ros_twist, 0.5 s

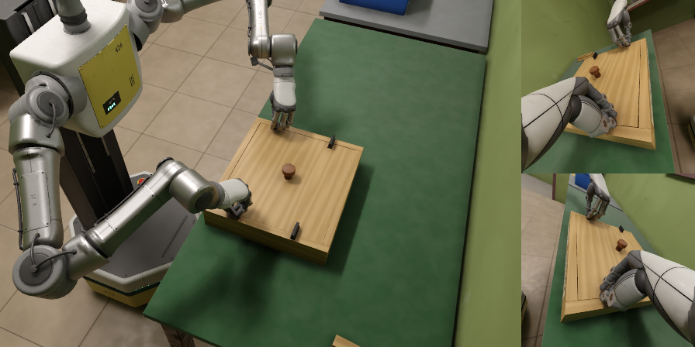R 545 -164 94, -8 9 -99, 54 84 3, 2, tips 17 41 134, 25 58 136, 6 59 135, -11 58 132. L 548 176 95, -9 -9 -99, -53 85 -3, 1, tips 17 -41 134, 26 -57 136, 8 -59 135, -11 -58 131. Base. Camera 857 -771 1064, -22 59 -77, 93 37 1

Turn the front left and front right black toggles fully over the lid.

right_twist: {linear: {x: 0.009, y: 0.009, z: 0.000}, angular: {x: 0.01, y: 0.00, z: -0.51}}
right_gripper: {position: 0.000}
right_thumb: {thumb_x: 0.000, thumb_y: 0.000, thumb_z: 0.000}
right_index: {index_x: 0.000, index_y: 0.000, index_z: 0.000}
right_middle: {middle_x: 0.000, middle_y: 0.000, middle_z: 0.000}
right_ring: {ring_x: 0.001, ring_y: 0.002, ring_z: 0.001}
left_twist: {linear: {x: 0.010, y: -0.010, z: 0.000}, angular: {x: 0.01, y: 0.00, z: 0.50}}
left_gripper: {position: 0.000}
left_thumb: {thumb_x: 0.000, thumb_y: 0.000, thumb_z: 0.000}
left_index: {index_x: 0.000, index_y: 0.000, index_z: 0.000}
left_middle: {middle_x: 0.000, middle_y: 0.000, middle_z: -0.002}
left_ring: {ring_x: 0.000, ring_y: 0.000, ring_z: 0.000}
cmd_vel: {linear: {x: 0.000, y: 0.000}, angular: {z: 0.000}}
